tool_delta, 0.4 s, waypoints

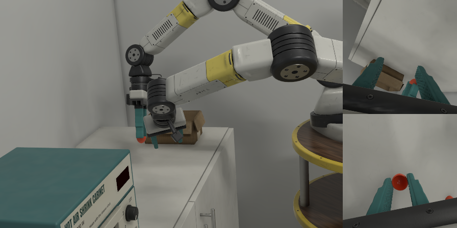R -146 544 1665, -6 95 -32, -16 -33 -93, 29. L -55 516 1500, 0 70 71, -98 13 -13, 62. Camera 642, -2 28 96, 100 8 0

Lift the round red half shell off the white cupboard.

R575549511474500500498 L499495532508496517500
